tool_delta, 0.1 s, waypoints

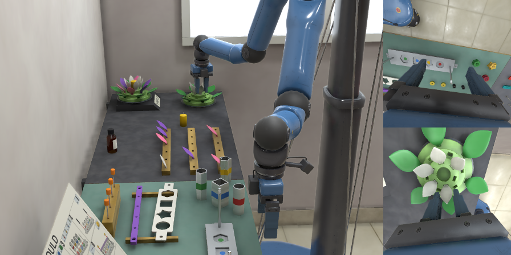R 34 829 2322, -1 100 5, 96 0 28, 30. L 166 700 1052, 0 100 0, 2 0 -100, 94. Base. Camera 1729, -1 40 92, 100 1 0

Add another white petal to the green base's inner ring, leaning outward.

R500500500500500500503 L500500500 B500500500
